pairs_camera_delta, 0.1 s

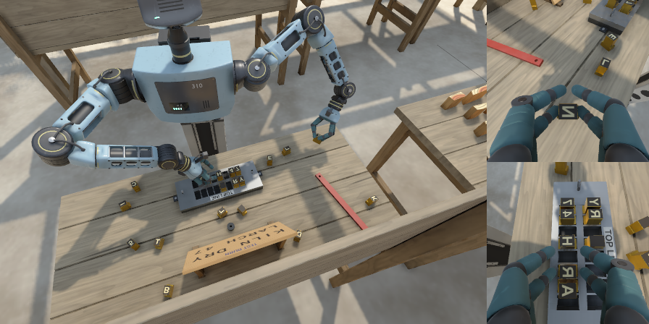R -141 51 992, 53 31 79, 32 79 -52, 35, tips 19 -26 131, 19 25 131, -19 26 131, -19 -26 131. L 334 -112 1077, -39 86 33, -80 -49 34, 6, tips 19 13 128, 19 -10 127, -19 -19 131, -19 20 131. Base. Camera 1791, -1 -55 -84

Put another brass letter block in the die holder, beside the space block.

R: position x=-3 y=-20 z=-35 rotation rx=+0.0 ry=+0.4 rz=+0.7 grip=+1 thumb thumb_x=+0 thumb_y=+0 thumb_z=+0 index index_x=+0 index_y=+0 index_z=+0 middle middle_x=+0 middle_y=+1 middle_z=+0 ring ring_x=+0 ring_y=+0 ring_z=+0 | L: position x=-6 y=-15 z=-28 rotation rx=+0.1 ry=+1.3 rz=+2.2 grip=-1 thumb thumb_x=+0 thumb_y=+0 thumb_z=+0 index index_x=+0 index_y=+0 index_z=+0 middle middle_x=+0 middle_y=+11 middle_z=-4 ring ring_x=+0 ring_y=-11 ring_z=-4 | base forward=+0 left=+0 turn_left=+0.0
